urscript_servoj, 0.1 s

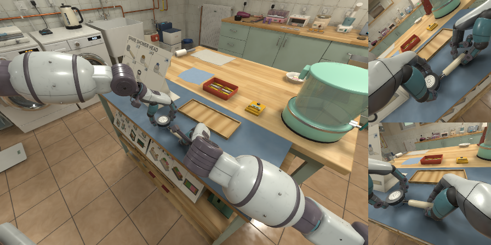R joints 79 21 -74 123 7 -85 116, 611 194 21, 19 61 -77, 95 -30 0, 7, tips 22 37 153, 24 74 154, 9 55 79. L joints 130 77 -112 119 75 -41 14, 652 326 44, 0 1 -100, -84 55 1, 58, tips 22 -19 153, 34 -98 154, 9 -97 154. Torso joints 362. Base. Head 24 44. Camera 232 33 515, 65 29 -70, 40 -91 0
servoj([1.3744, 0.3589, -1.2919, 2.1460, 0.1179, -1.4814, 2.0184]) # right
rq_move(240) # right
set_thumb([0.022, 0.037, 0.153]) # right
set_index([0.024, 0.074, 0.154]) # right
set_middle([0.009, 0.055, 0.079]) # right
servoj([2.2683, 1.3405, -1.9479, 2.0810, 1.3168, -0.7177, 0.2502]) # left
rq_move(130) # left
set_thumb([0.022, -0.019, 0.153]) # left
set_index([0.034, -0.098, 0.154]) # left
set_middle([0.009, -0.097, 0.154]) # left
set_torso([0.362])
set_base([0.000, 0.000, 0.0000])
set_head([0.4169, 0.7748])

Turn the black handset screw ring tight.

servoj([1.3758, 0.3599, -1.2909, 2.1472, 0.1205, -1.4812, 2.0167]) # right
rq_move(255) # right
set_thumb([0.023, 0.051, 0.149]) # right
set_index([0.026, 0.062, 0.151]) # right
servoj([2.2924, 1.3213, -1.9714, 1.9954, 1.6614, -0.7000, -0.2517]) # left
rq_move(162) # left
set_thumb([0.022, -0.033, 0.151]) # left
set_index([0.033, -0.090, 0.154]) # left
set_middle([0.009, -0.091, 0.153]) # left
set_base([0.000, 0.000, -0.0001])
set_head([0.4158, 0.7748])
